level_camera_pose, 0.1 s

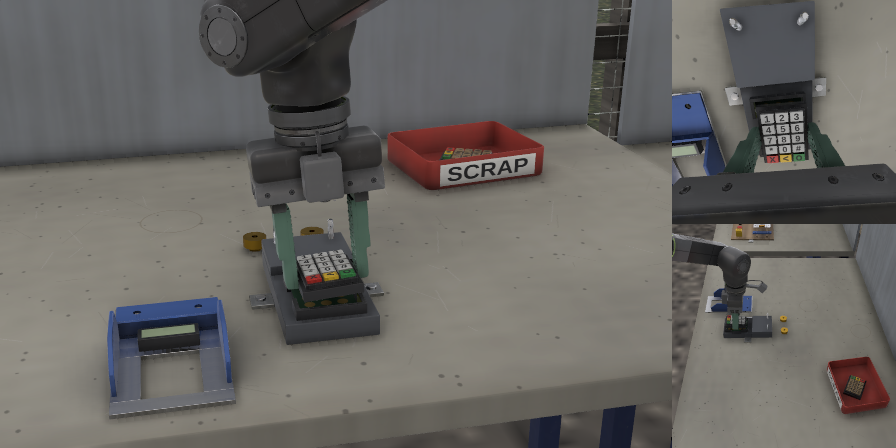R -15 340 728, 8 100 -4, 98 -7 20, 53. Base. Camera 390, -1 38 93, 100 1 0
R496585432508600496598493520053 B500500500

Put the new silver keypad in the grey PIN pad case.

R496586432508600496598493520043
